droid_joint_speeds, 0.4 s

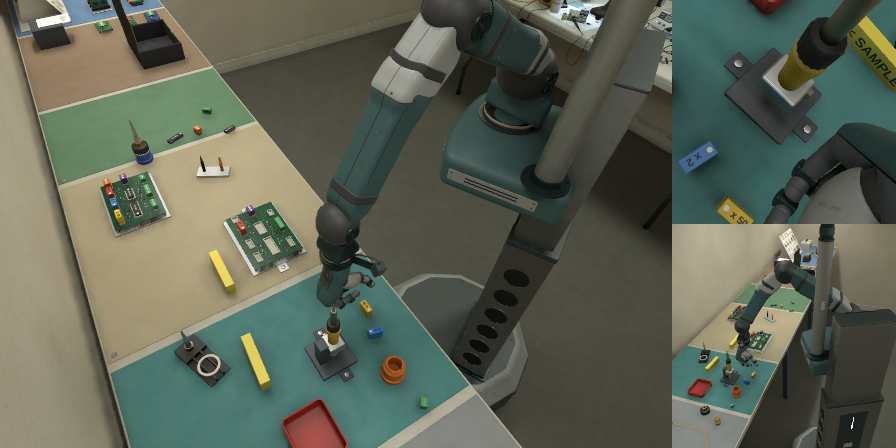R joints -73 50 99 31 10, 180 453 58, -27 -53 -80, 36 71 -60, 19, tips 20 4 124, 20 37 109, 6 40 64. Torso joints 756. Base. Camera -47 902 849, 35 -57 -75, -85 -53 1

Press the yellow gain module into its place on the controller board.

[-0.07, 0.21, -0.10, -0.12, 0.05, 0.80, 0.000, 0.000, 0.001, 0.000, 0.000, 0.000, 0.000, 0.000, 0.000, 0.000, 0.000, 0.000, 0.000]
